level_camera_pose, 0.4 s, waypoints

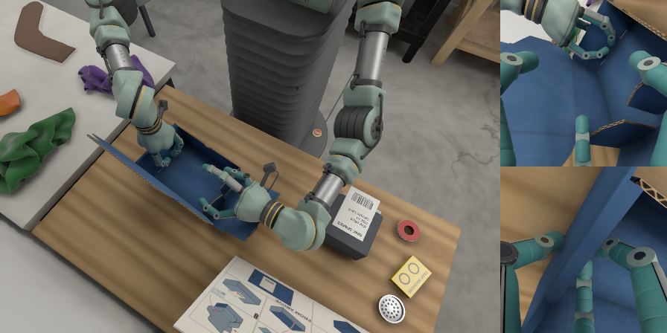R -244 705 369, 1 100 0, 81 -1 -59, 23, tips 0 -31 146, 11 7 145, -11 7 145. L -95 622 254, -83 15 54, 53 51 68, 99, tips 0 58 147, 50 -29 147, -48 -30 147. Base. Camera 731, -1 90 43, 100 1 0
R439676342501600500581499441023t500500500i500500500m500500500 L476656314417515554553551568099t500500500i500500500m500500500 B500500500

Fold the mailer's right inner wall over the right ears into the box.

R437677343504600497581495441012t500532485i471482475m529483476 L476661314418516555555545570122t500504500m463513490
